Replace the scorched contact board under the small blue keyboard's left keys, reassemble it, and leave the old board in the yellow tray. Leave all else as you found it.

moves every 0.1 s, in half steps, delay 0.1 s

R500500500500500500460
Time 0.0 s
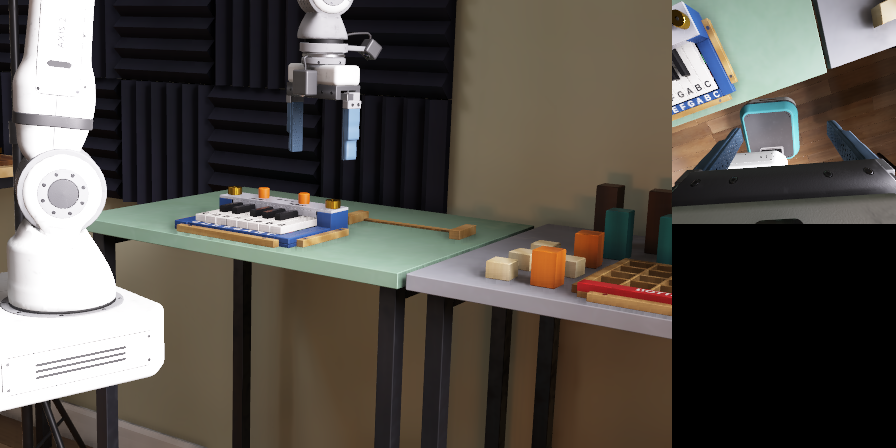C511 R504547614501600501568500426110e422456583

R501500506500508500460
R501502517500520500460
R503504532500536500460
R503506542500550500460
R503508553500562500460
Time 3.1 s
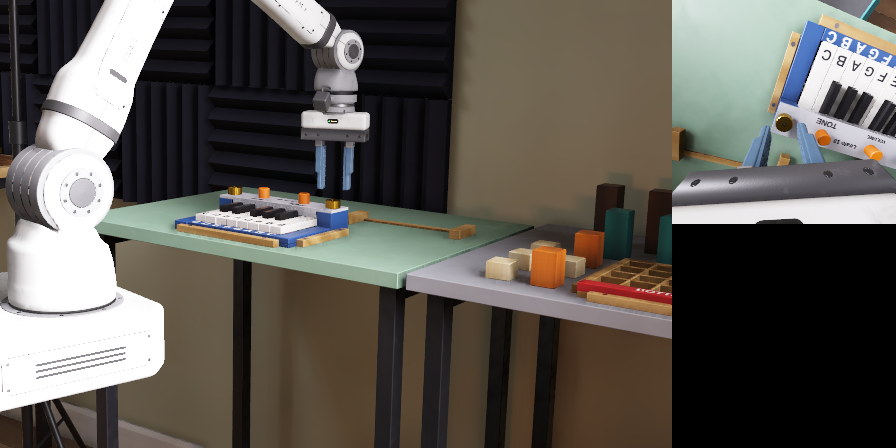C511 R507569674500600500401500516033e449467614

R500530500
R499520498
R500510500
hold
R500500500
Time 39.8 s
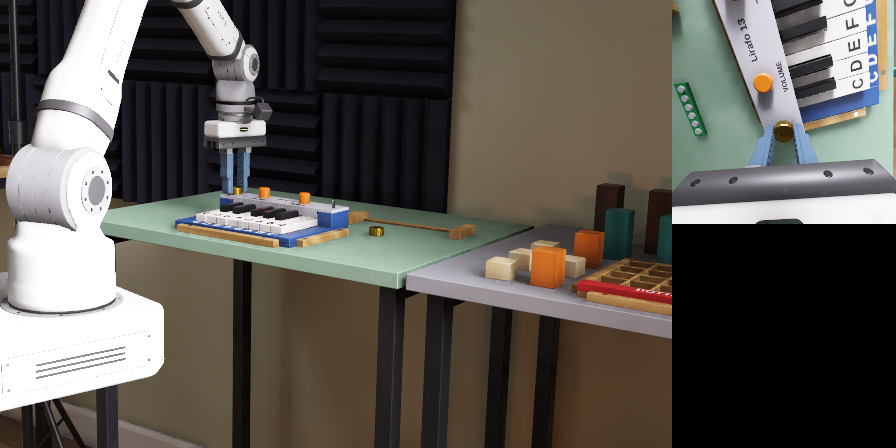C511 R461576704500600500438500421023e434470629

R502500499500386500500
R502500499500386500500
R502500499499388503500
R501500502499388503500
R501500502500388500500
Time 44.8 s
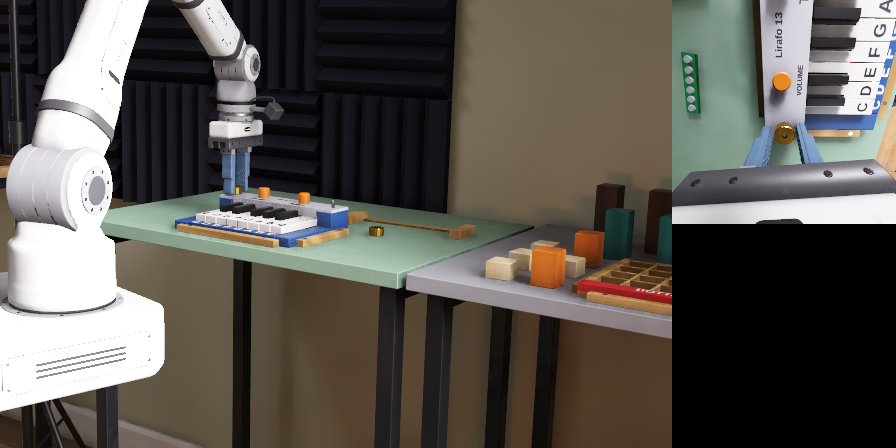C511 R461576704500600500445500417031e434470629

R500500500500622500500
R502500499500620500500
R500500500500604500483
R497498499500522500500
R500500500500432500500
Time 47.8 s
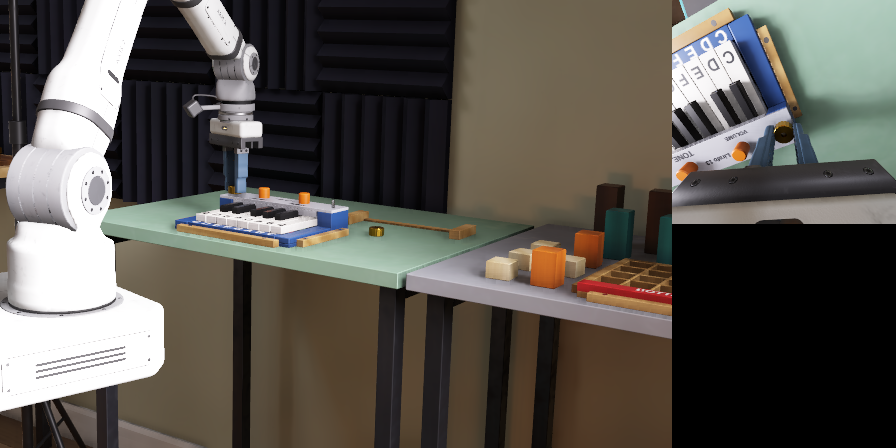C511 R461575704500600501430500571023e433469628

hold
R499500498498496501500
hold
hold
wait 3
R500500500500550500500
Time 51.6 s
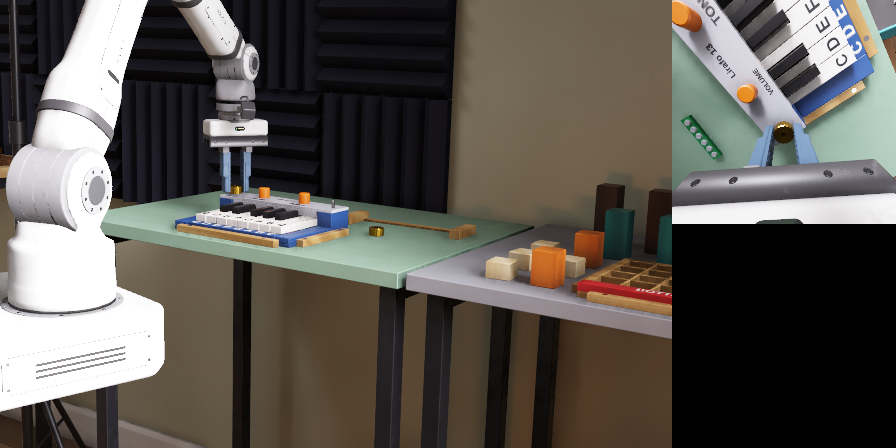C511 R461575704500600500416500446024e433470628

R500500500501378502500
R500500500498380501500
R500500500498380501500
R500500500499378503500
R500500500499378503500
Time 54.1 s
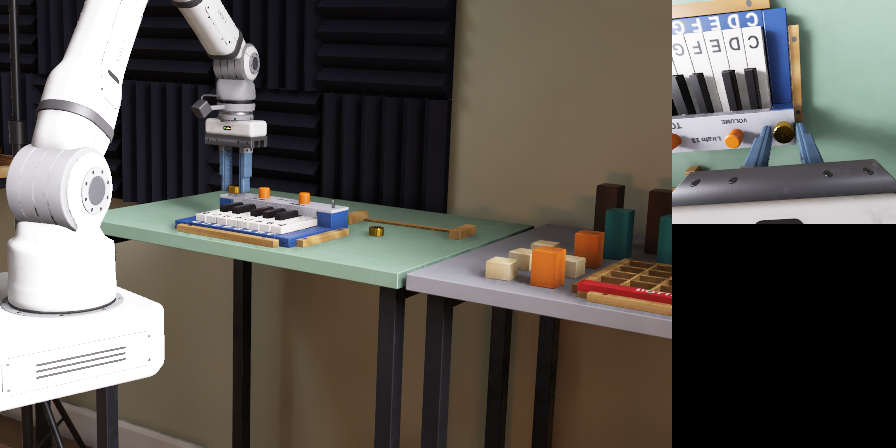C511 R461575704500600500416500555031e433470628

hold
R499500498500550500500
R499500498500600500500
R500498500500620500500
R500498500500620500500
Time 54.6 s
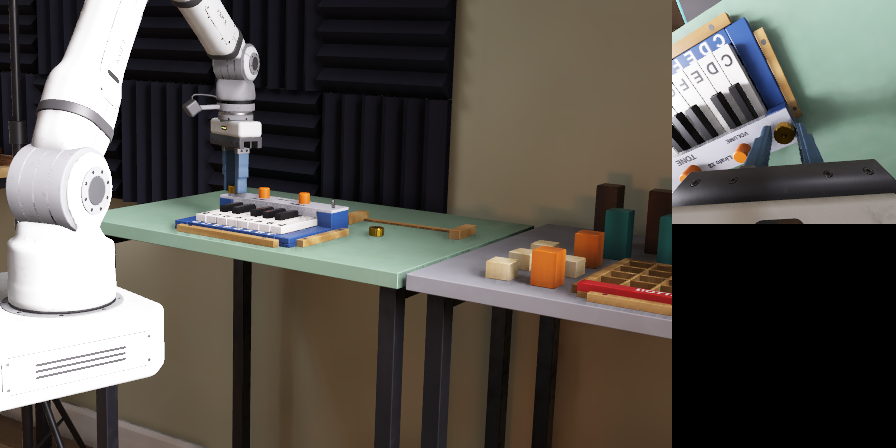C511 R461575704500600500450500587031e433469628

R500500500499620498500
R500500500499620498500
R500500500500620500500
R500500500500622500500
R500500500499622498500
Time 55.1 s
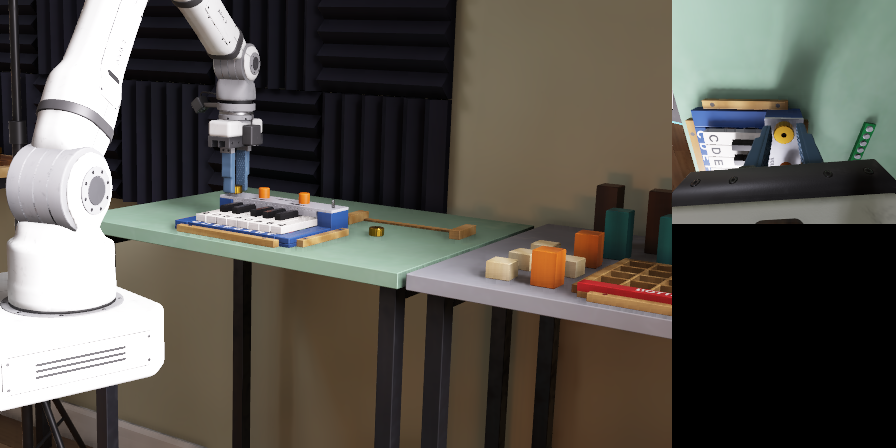C511 R461575704500600500556500583031e434469628

R498500501499620498500
R500498500499620498500
R500498500500620500500
R500500500502620499500
R500500500501622497500
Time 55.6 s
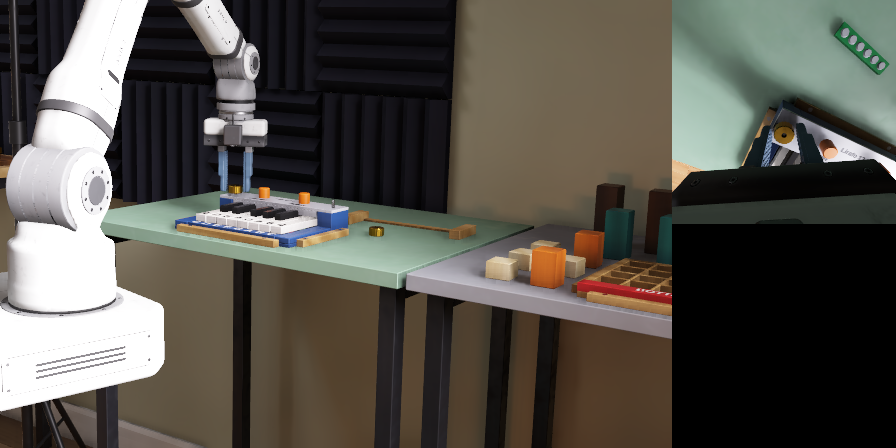C511 R461575704500600500599500486031e434470628

R499500498499622498500
R500500500500620500500
R500500500500620500500
R500500500500620500500
R500500500500620500500
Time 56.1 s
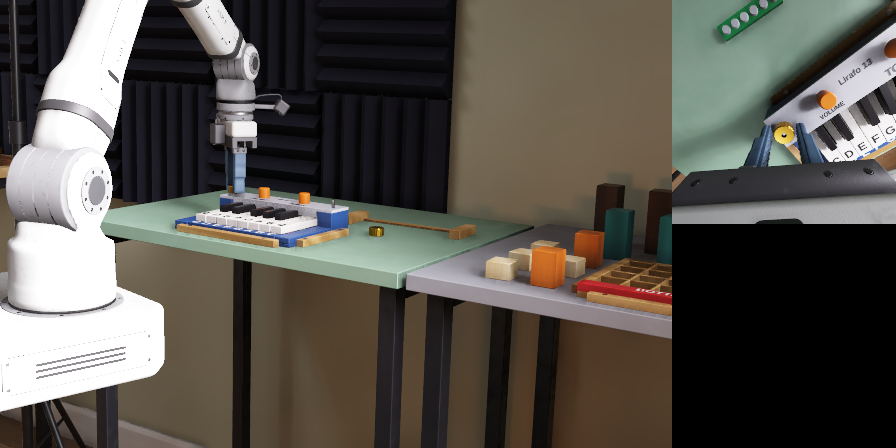C511 R461575704500600500530500405031e433469628

R500498500501622497500
R500498500499622498500
R500500500500620500500
R502500499502620499500
R499500498501620497500
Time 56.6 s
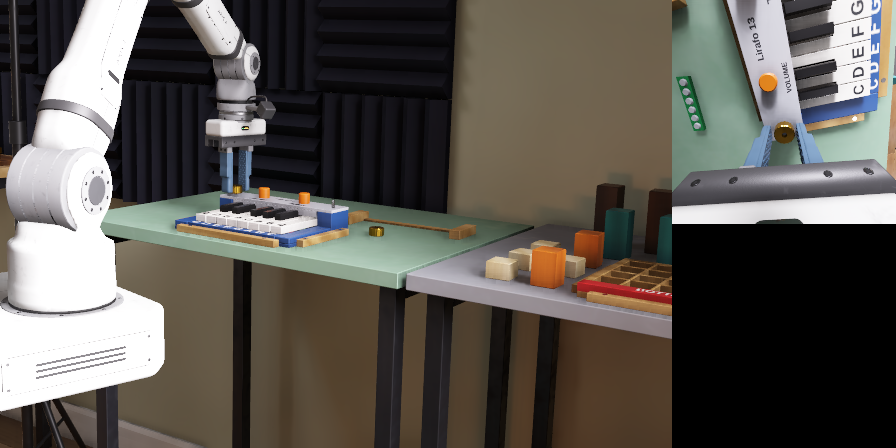C511 R461575704500600500427500431031e434470628

R497500499499622498500
R500500500500606500483
R500500500500522500500
R500498500500430500500
R500500500500386500500
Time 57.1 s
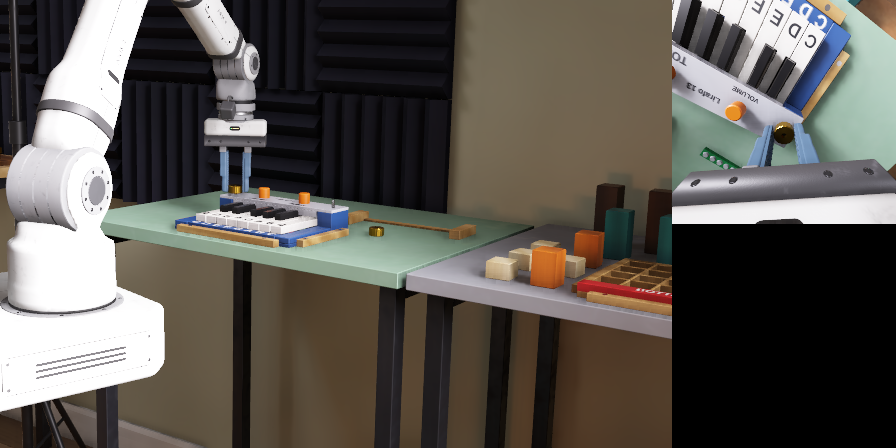C511 R461575704500600500401500487024e433469628

R500500500501380502500
R500500500499380503500
R500500500499378503500
R500500500501378502500
R500500500499380503500
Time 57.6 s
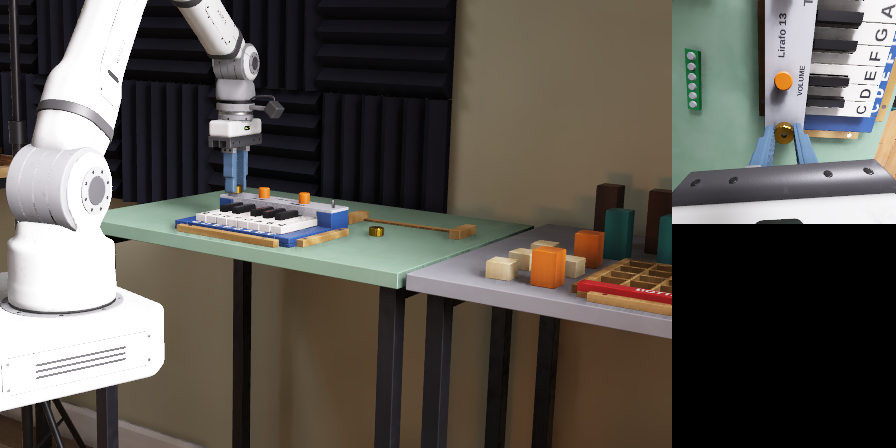C511 R461575704500600500468500405023e433469628

R500500500499380503500
R500498500499378503500
R500500500498378501500
R499500498498380501500
R499500498498380501500
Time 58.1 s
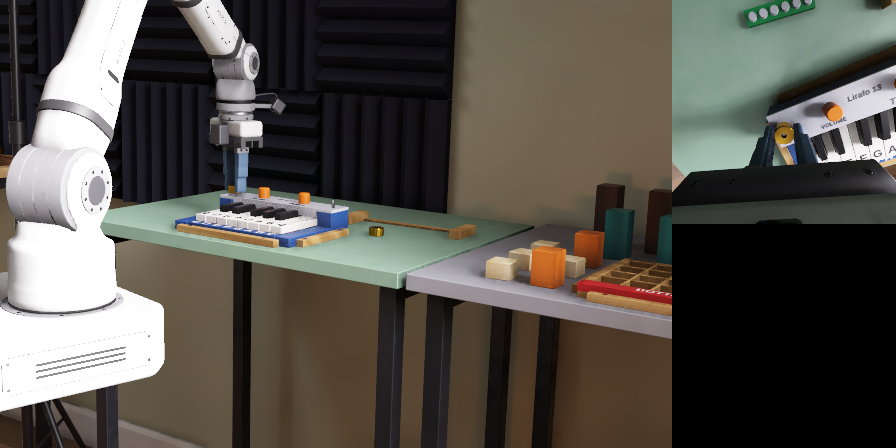C511 R461575704500600500571500430023e433469628

R499500498498380501500
R499500498498378501500
R499500498498378501500
R499500498498380501500
R499500498498380501500
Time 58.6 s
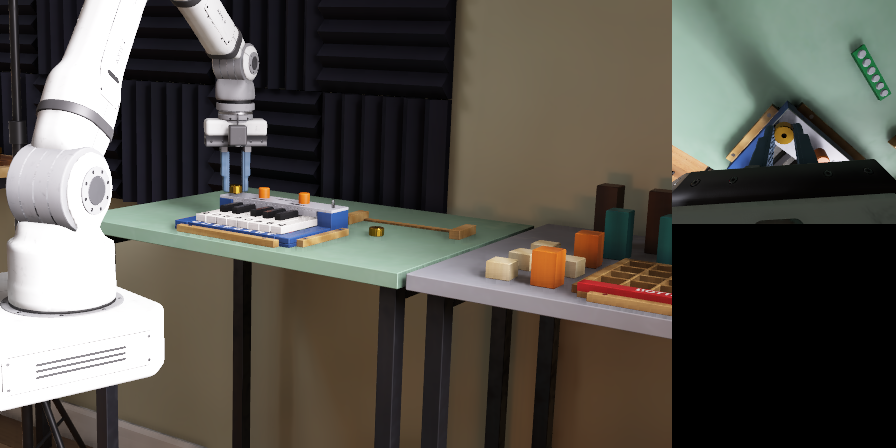C511 R461575704500600501594499534023e433469628

R500500500498378501500
R502500499498378501500
R502500499498380501500
R502500499498380501500
R502498499498378501500
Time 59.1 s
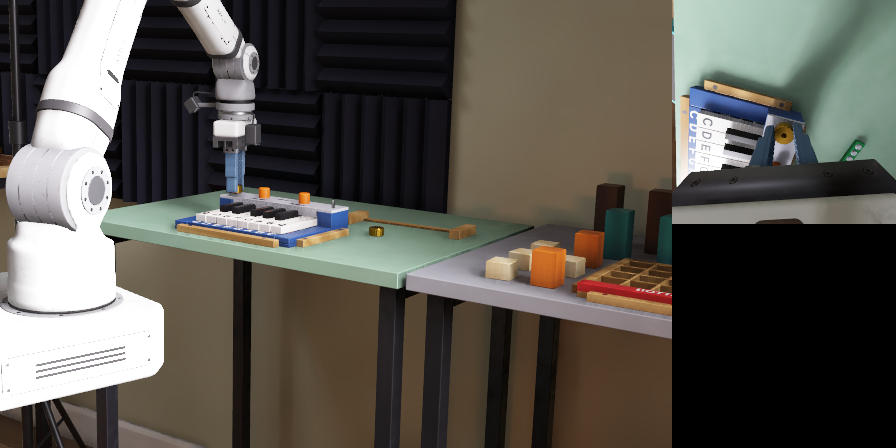C511 R461575704500600501511499599023e433469628

R502498499498378501500
R502500499498380501500
R500500500498388501510
R500500500498428501508
hold
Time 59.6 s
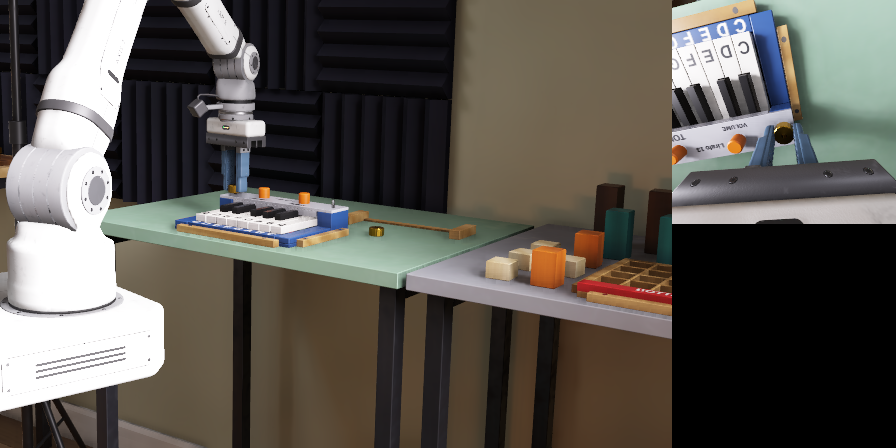C511 R461575704500600500419500558025e433469628

R500498500500496500500
hold
hold
hold
R500500500499550498500
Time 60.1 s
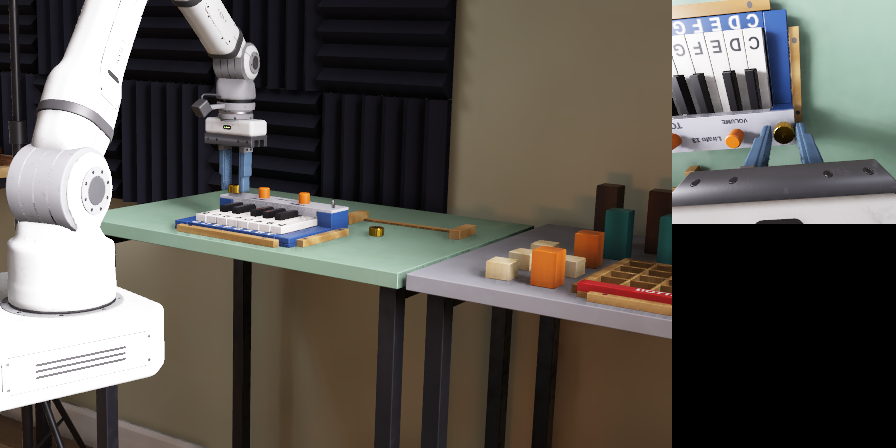C511 R461575704500600500416500554031e433469628

R500500500499600498500
R500500500500620500500
R500500500500620500500
R500500500499620498500
R500500500499620498500
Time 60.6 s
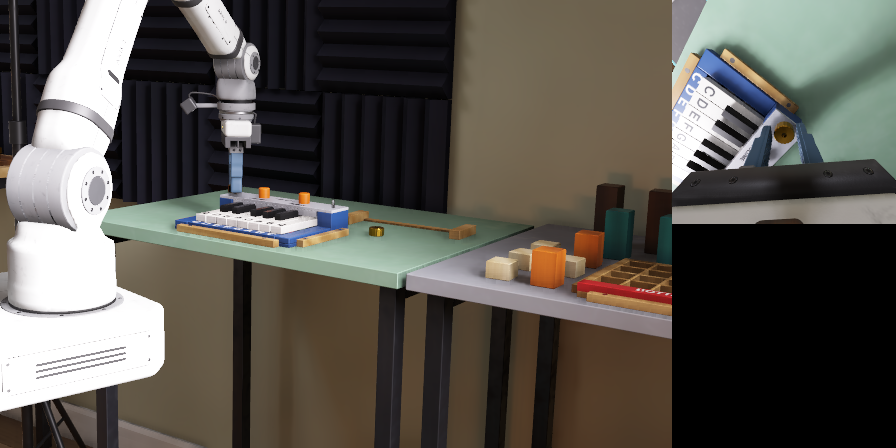C511 R461575704500600500492500600031e434469628

R500500500501622497500
R500500500502622499500
R500498500500620500500
R502498499500620500500
R500500500499622498500
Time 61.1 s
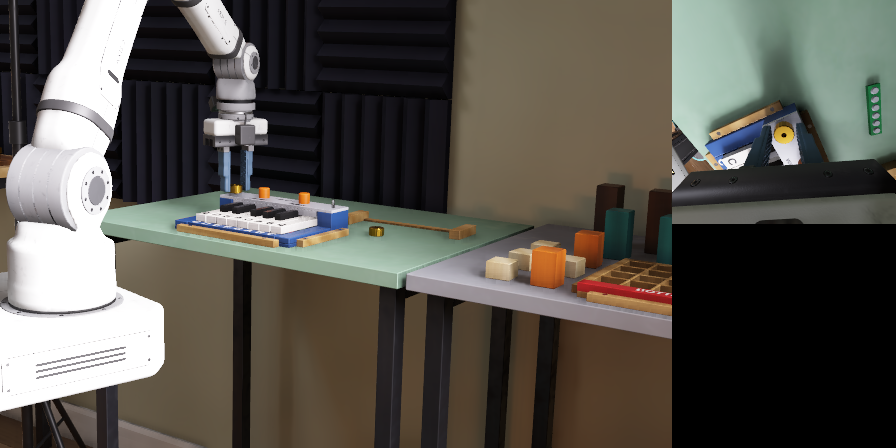C511 R461575704500600500586500551031e433469628

R500500500500622500500
R500500500500620500500
R500500500500620500500
R498500501499620498500
R500500500499620498500
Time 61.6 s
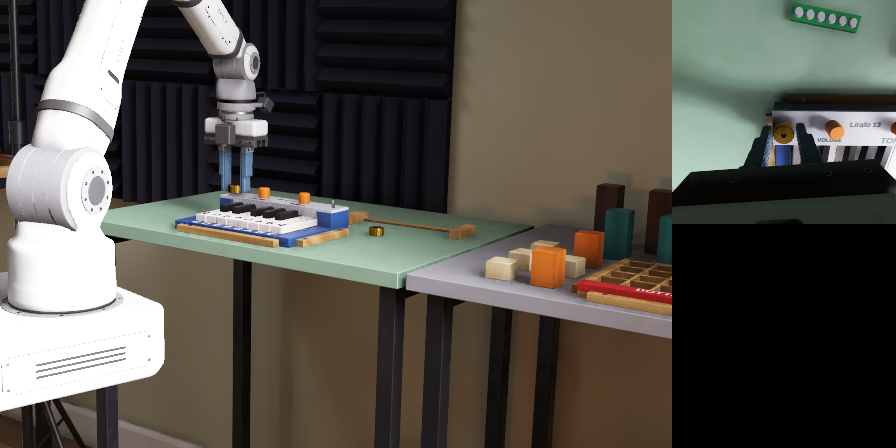C511 R461575704500600500583500444031e434469628

R500500500500622500500
R500498500502622499500
R500498500501620497500
R499500498500620500500
R499500498500620500500
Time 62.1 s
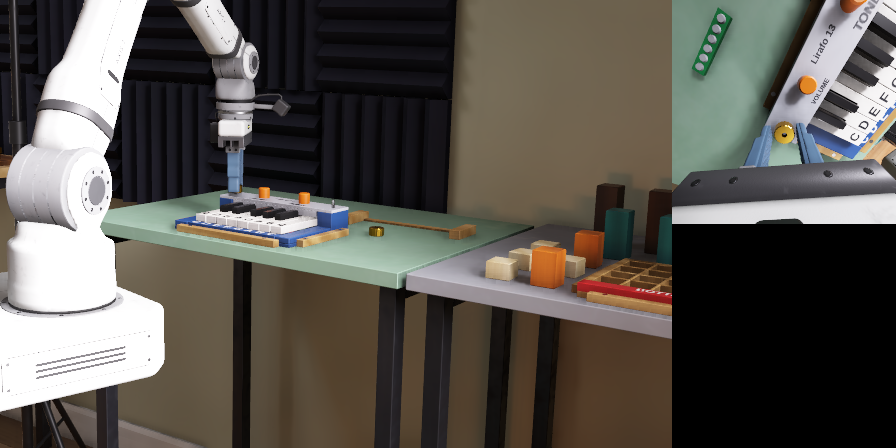C511 R461575704500600500486500401031e433469628

R500500500500620500500
R500498500499622498500
R500500500499622498500
R500500500501620497500
R500500500502604499483
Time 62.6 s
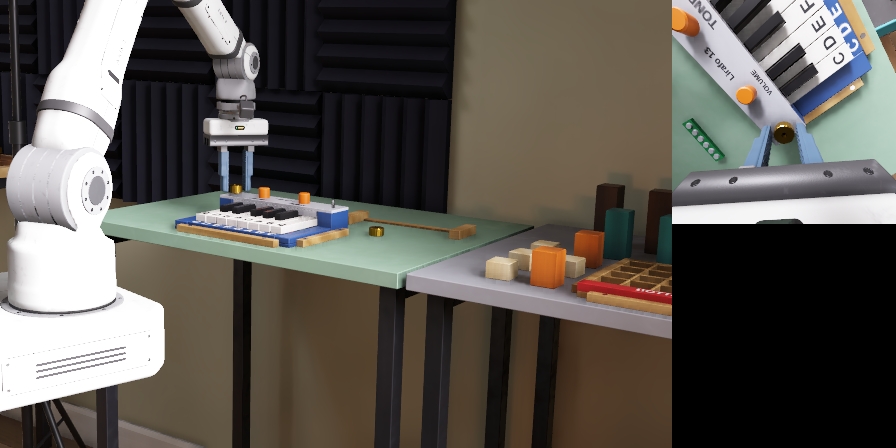C511 R461575704500600500405500470031e433469628

R500498500500522500500
R500500500500432500500
R500500500500388500500
R500500500501378502500
R500500500501378502500
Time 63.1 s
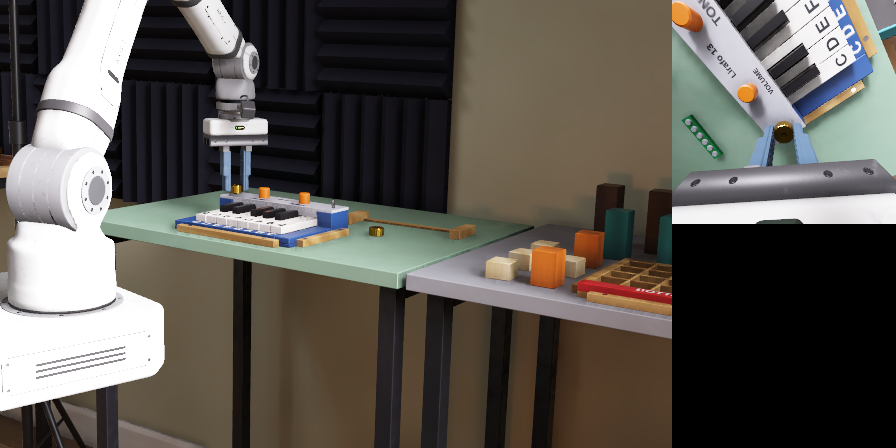C511 R461575704500600500410500456023e433469628

R500500500498380501500
R500500500498380501500
R500500500499378503500
R500500500499378503500
R500500500498380501500
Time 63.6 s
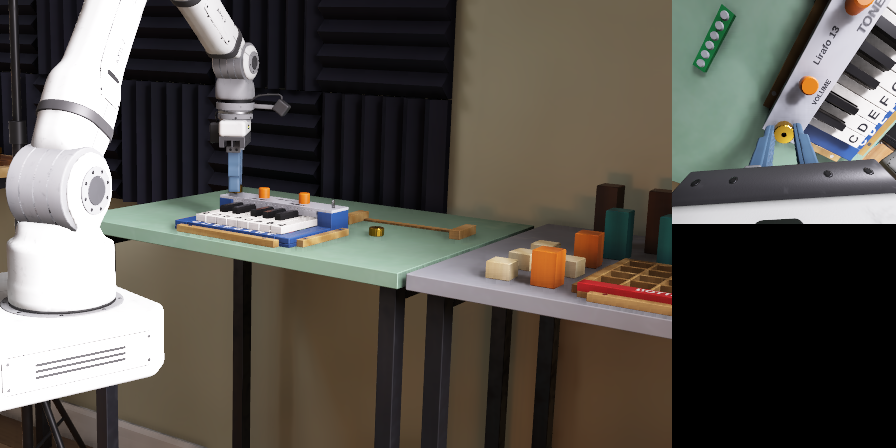C511 R461575704500600500512500401023e433469628

R500500500500380500500
R500500500499378503500
R500500500498378501500
R500500500500380500500
R500500500501380502500
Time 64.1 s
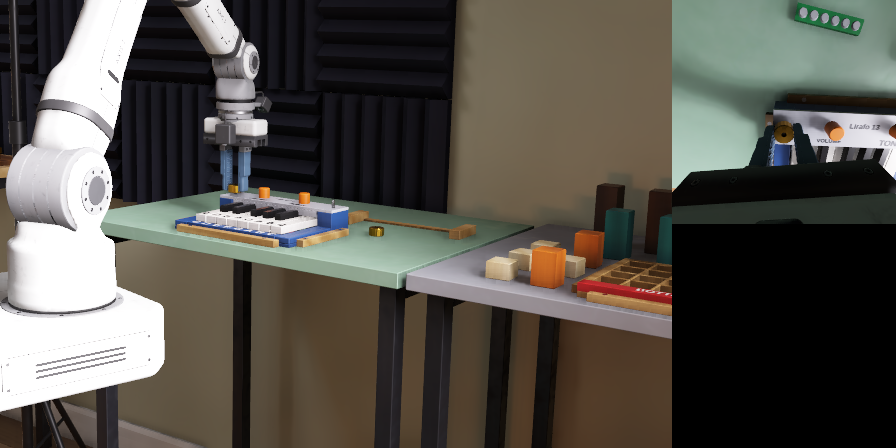C511 R461575704500600500595500468023e433469628

R500500500499380503500
R500500500498378501500
R500500500499378503500
R500500500499380503500
R498500501499380503500
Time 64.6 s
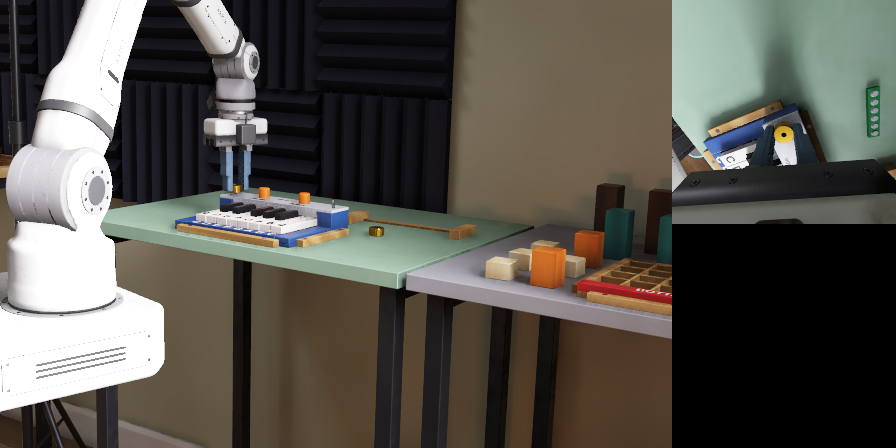C511 R461575704500600500570500571023e433469628

R500500500500380500500
R500498500500378500500
R500496500501378502500
R500496500501380502500
R500496500501380502500
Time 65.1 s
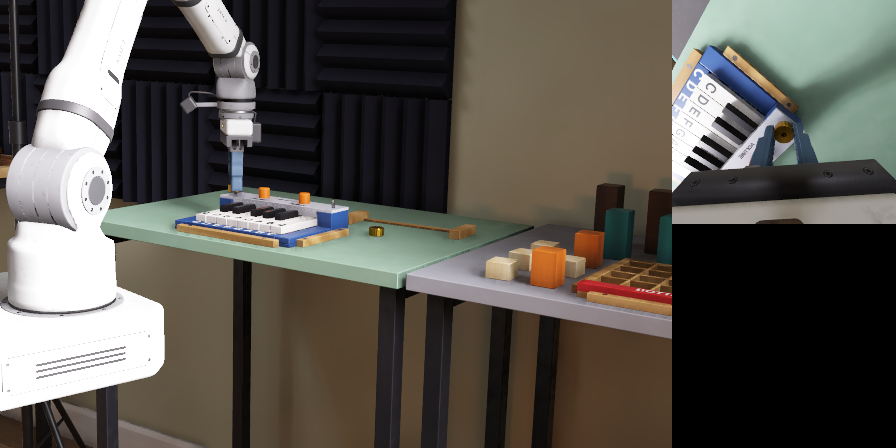C511 R461574704500600500466500594023e433469628

R498498501500388500500
R500498500500428500500
hold
hold
R500500500500500500500
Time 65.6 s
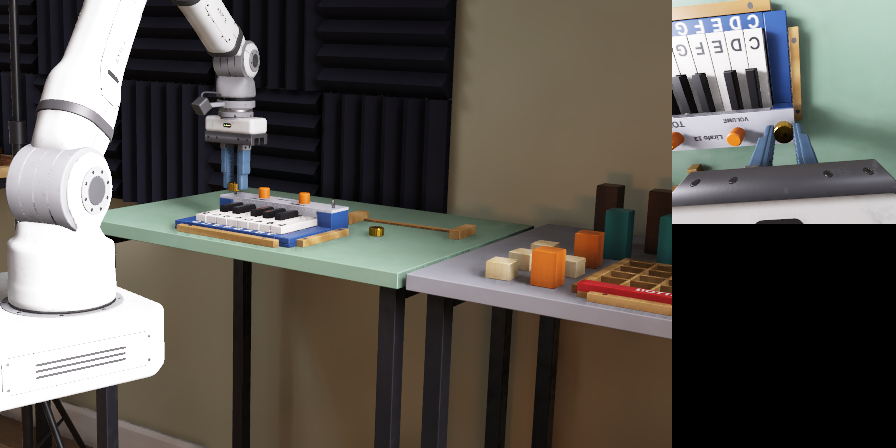C511 R461574704500600500416500554023e433469628

hold
R500496500
R500488500
R500480500
R499476503500502500500
R498480527500512500500
R499486555500524500500
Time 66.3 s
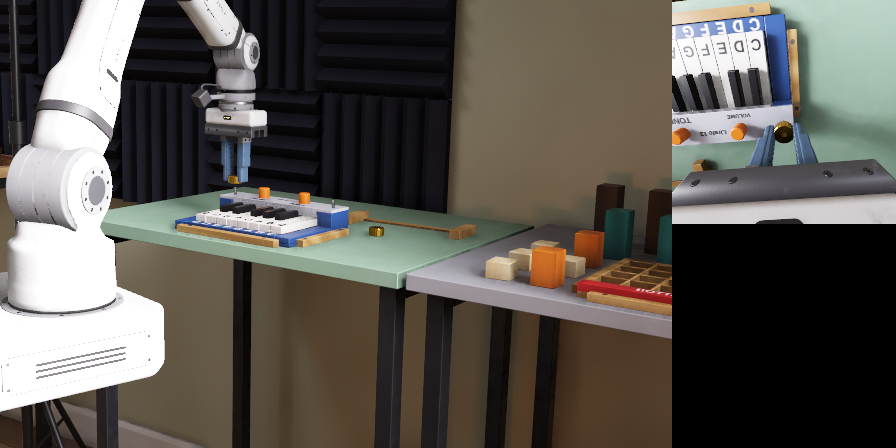C511 R461570705500600500417500556023e433468627

R499498579500532500500
R498508592500538500500
R498516597500540500500
R500520596502540499500
R500524591502540499500
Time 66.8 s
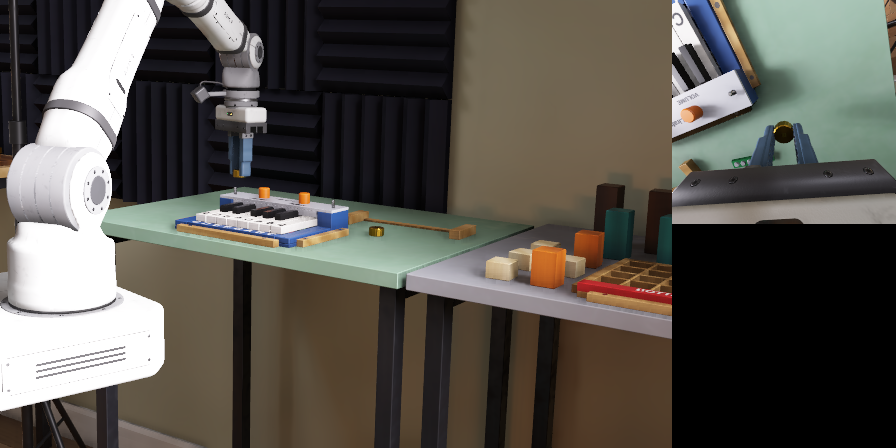C511 R460571727500600499439500579023e435479642

R498528586502536499500
R498530566500528500500
R499524544500520500500
R501512522502510499500
R501504506
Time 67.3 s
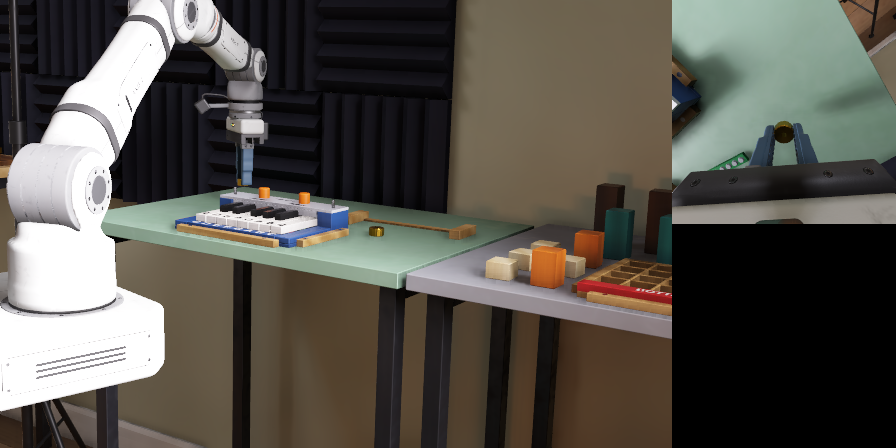C511 R460578745500600499462500593023e437495658

hold
hold
R500510500
R498520501
R498528501
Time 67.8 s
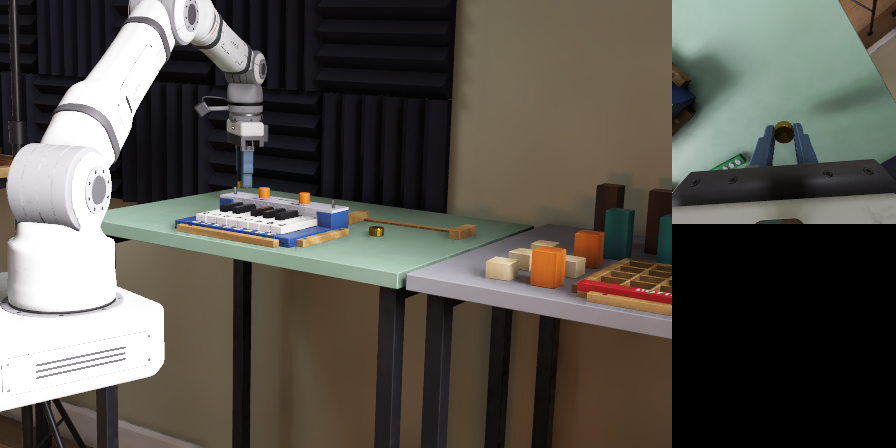C511 R460580745500600500463500593023e437496658

R500530500
R500528500
R500522500
R500512500
R499506498500500500511
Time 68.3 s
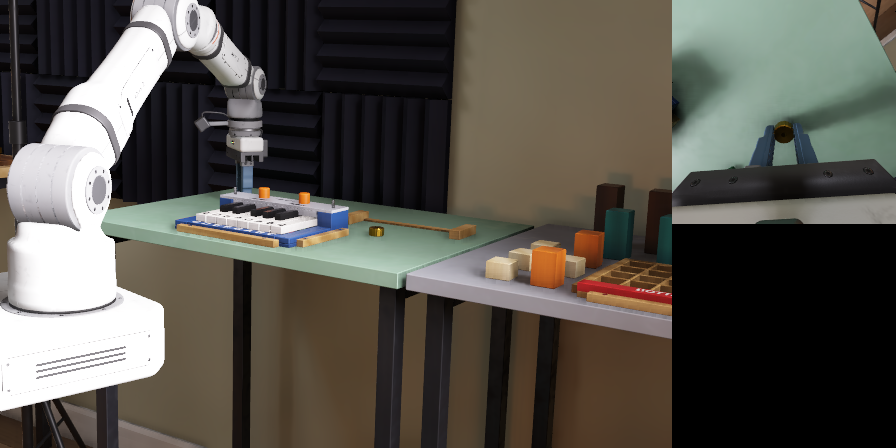C511 R460587746500600500463500593023e437499660

hold
R500500500
hold
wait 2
R500492500
R500484500
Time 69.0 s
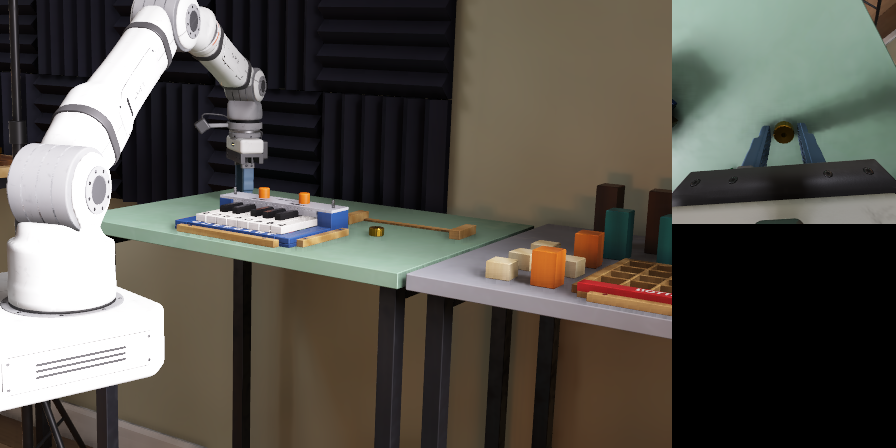C511 R460587745500600500463500593034e438499660

R500474500
R500468496500502500529
R507458482500508500500
R516448461500518500500
R526448439500530500500
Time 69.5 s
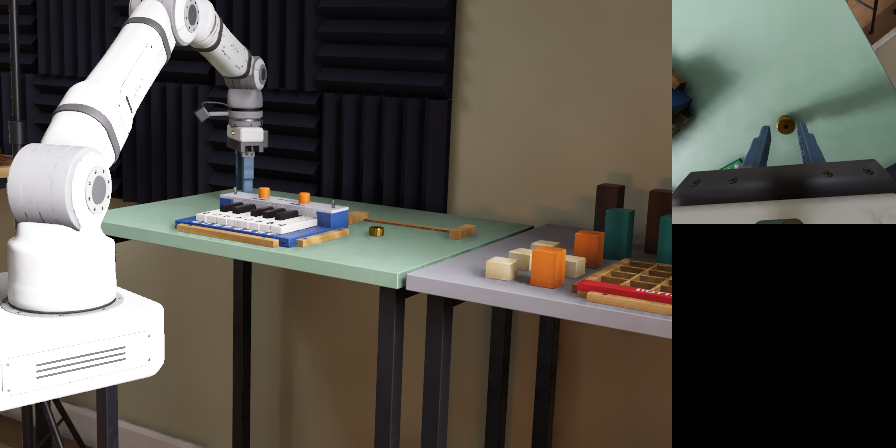C511 R461580744500600500465500594037e437495658

R532456423500538500500
R535466415500540500500
R537470413500542500500
R536474411498544501500
R538478410497544499500
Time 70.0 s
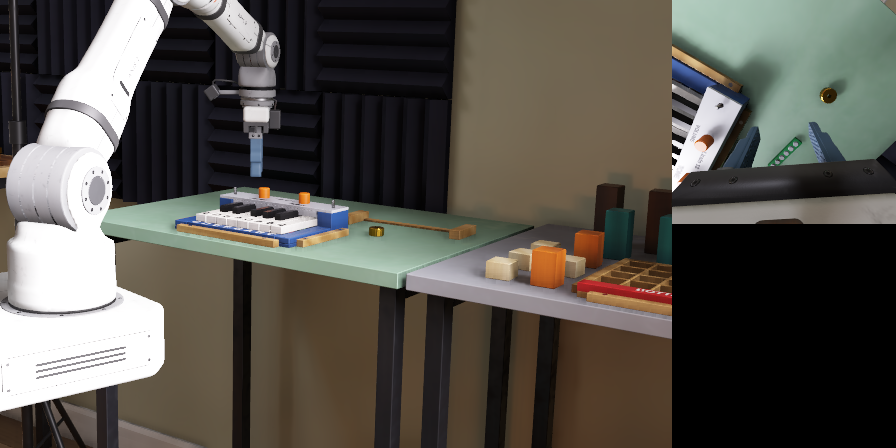C511 R469569724500600501498499600063e439479641

R538484410497544499500
R538486410500544500500
R536492411500542500500
R534496416500540500500
R526504434497532499500
